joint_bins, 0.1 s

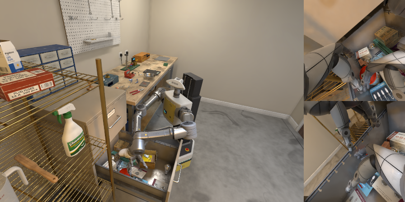R joints 92 -10 -72 42 -130 32 -54, 631 458 614, 1 90 -44, 96 -12 -24, 104, tips 9 -10 133, 25 112 135, 6 113 135, -11 113 131. L joints 101 77 -104 87 129 -45 -32, 707 391 667, 1 1 -100, -68 73 0, 104, tips 9 10 133, 25 -112 135, 6 -113 135, -11 -113 131. Torso joints 310. Camera 886 1086 1578, -40 -77 -49, -90 42 6

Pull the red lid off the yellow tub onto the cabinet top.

130 128 133 124 126 140 124 255 128 128 128 128 128 128 128 128 128 128 128 128 129 128 128 127 128 127 128 255 128 128 128 128 128 128 128 128 128 128 128 128 126
